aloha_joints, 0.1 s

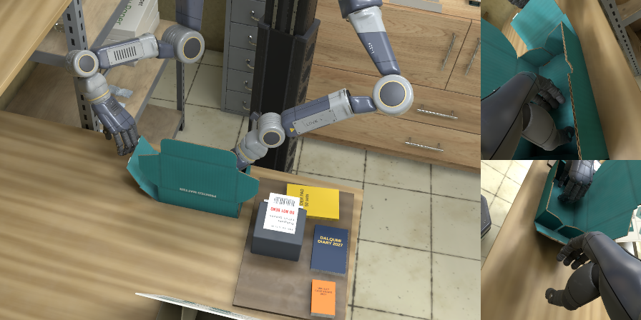R joints -8 30 35 73 15 -105 -109, 484 -217 947, 9 -10 -99, 4 100 -9, 47, tips 15 15 125, 21 78 125, 4 78 125, -12 78 122, -27 81 110. L joints 46 54 -121 85 41 -25 6, 428 62 867, 9 4 -99, -51 86 -1, 39, tips 13 -19 124, 20 -74 124, 4 -73 125, -12 -75 122, -27 -76 109. Torso joints 749. Base. Camera 1413 524 2174, -62 -26 -74, -45 89 6
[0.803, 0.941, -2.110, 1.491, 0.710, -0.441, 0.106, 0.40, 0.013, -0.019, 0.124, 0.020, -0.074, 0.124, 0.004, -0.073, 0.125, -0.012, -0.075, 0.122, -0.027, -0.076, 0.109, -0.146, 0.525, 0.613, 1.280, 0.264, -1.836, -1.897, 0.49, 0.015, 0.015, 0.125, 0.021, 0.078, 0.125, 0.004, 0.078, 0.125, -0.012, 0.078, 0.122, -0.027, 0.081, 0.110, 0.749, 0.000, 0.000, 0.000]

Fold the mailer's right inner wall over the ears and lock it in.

[0.796, 0.927, -2.126, 1.452, 0.712, -0.415, 0.094, 0.25, 0.015, -0.025, 0.123, 0.020, -0.071, 0.125, 0.004, -0.073, 0.124, -0.012, -0.074, 0.122, -0.027, -0.076, 0.109, -0.145, 0.531, 0.617, 1.267, 0.271, -1.839, -1.893, 0.50, 0.015, 0.016, 0.125, 0.021, 0.078, 0.125, 0.004, 0.078, 0.125, -0.012, 0.078, 0.122, -0.027, 0.081, 0.110, 0.747, 0.000, 0.000, 0.000]
